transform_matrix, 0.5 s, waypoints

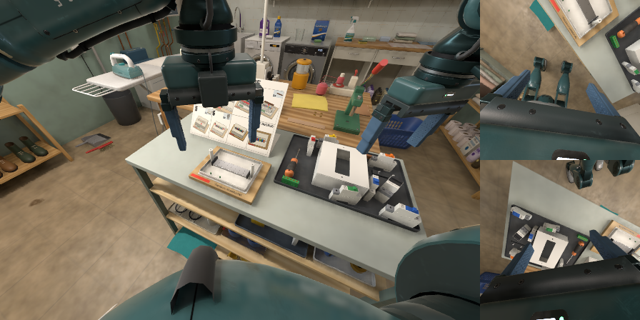R 318 -361 291, 0 0 -100, 0 100 0, 110. L 352 -24 326, 0 0 -100, 0 -100 0, 110. Base. Head -11 43. Camera 111 -16 498, 71 -14 -69, -19 -98 0
right matrix: -1.000 0.000 -0.002 0.318 0.000 1.000 -0.001 -0.361 0.002 -0.001 -1.000 0.291; gripper: 0.110
left matrix: 1.000 0.000 0.000 0.352 0.000 -1.000 -0.001 -0.024 0.000 0.001 -1.000 0.326; gripper: 0.110
base: 0.000 0.000 0.000
head: -0.190 0.755

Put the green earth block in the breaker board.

right matrix: -1.000 0.000 0.000 0.317 0.000 1.000 0.000 -0.361 0.000 0.000 -1.000 0.291
left matrix: 1.000 0.000 0.000 0.352 0.000 -1.000 0.000 -0.023 0.000 0.000 -1.000 0.326
base: 0.040 -0.050 0.180
